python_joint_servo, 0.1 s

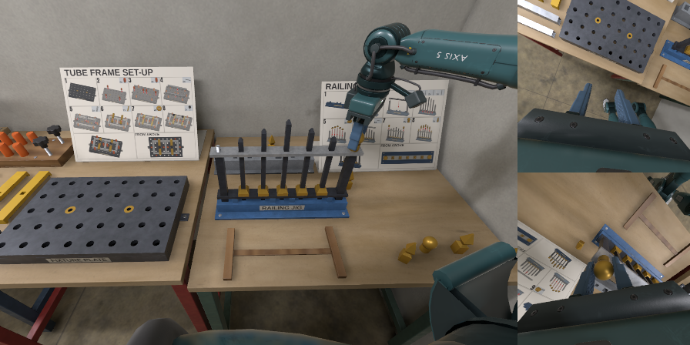R joints 117 65 -119 89 -79 86 168, 471 -415 241, -1 0 -100, -54 84 0, 31. L joints 138 71 -117 130 -81 82 47, 386 268 332, 34 -6 -94, -17 -99 0, 43. Torso joints 414. Base. Head -21 42. Camera 108 -30 568, 69 -26 -67, -35 -94 0
right.servo_j([2.043, 1.133, -2.081, 1.553, -1.376, 1.506, 2.930])
right.gripper.move(0.031)
left.servo_j([2.412, 1.246, -2.040, 2.267, -1.419, 1.428, 0.816])
left.gripper.move(0.043)
torso.move(0.414)
base.move(0.000, 0.000, 0.000)
head.move(-0.361, 0.734)

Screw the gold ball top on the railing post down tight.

right.servo_j([2.042, 1.133, -2.081, 1.553, -1.376, 1.506, 2.930])
right.gripper.move(0.046)
